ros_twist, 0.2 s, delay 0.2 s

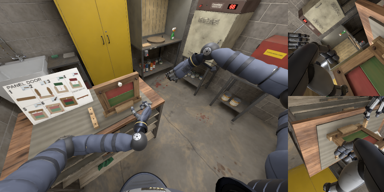R 656 -250 326, 84 17 -51, -49 63 -60, 69, tips 15 5 125, 21 89 125, 4 88 125, -13 89 122, -27 91 109. L 492 -5 215, 89 44 -10, -44 90 8, 60, tips 15 -9 124, 24 -84 125, 7 -84 126, -10 -40 66, -22 -39 59. Base. Head -5 46. Camera 131 -7 671, 69 -6 -72, -9 -100 0

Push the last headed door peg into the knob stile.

right_twist: {linear: {x: 0.000, y: 0.000, z: 0.000}, angular: {x: 0.00, y: 0.00, z: 0.00}}
right_gripper: {position: 0.068}
right_thumb: {thumb_x: 0.000, thumb_y: 0.000, thumb_z: 0.000}
right_index: {index_x: 0.000, index_y: 0.000, index_z: 0.000}
right_middle: {middle_x: 0.000, middle_y: 0.000, middle_z: 0.000}
right_ring: {ring_x: 0.000, ring_y: 0.000, ring_z: 0.000}
right_little: {little_x: 0.000, little_y: 0.000, little_z: 0.000}
left_twist: {linear: {x: -0.014, y: 0.003, z: -0.005}, angular: {x: 0.00, y: 0.00, z: 0.00}}
left_gripper: {position: 0.060}
left_thumb: {thumb_x: 0.000, thumb_y: 0.000, thumb_z: 0.000}
left_index: {index_x: 0.000, index_y: 0.000, index_z: 0.000}
left_middle: {middle_x: 0.000, middle_y: 0.000, middle_z: 0.000}
left_ring: {ring_x: 0.000, ring_y: 0.000, ring_z: 0.000}
left_little: {little_x: 0.000, little_y: 0.000, little_z: 0.000}
cmd_vel: {linear: {x: 0.000, y: 0.000}, angular: {z: 0.00}}
head: {pan: 0.00, tilt: 0.00}
